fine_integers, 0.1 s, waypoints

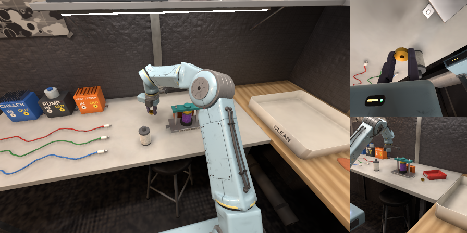R 640 142 952, 0 0 -100, -62 -78 0, 27. Base. Head -12 40. Camera 23 167 1425, 75 -16 -64, -21 -98 0
64002,14181,95164,-29636,10304,38,2665,0,0,0,-2150,6919

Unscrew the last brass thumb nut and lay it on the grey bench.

63764,15745,90653,-29033,11909,-35,0,6,46,3,-2281,6893
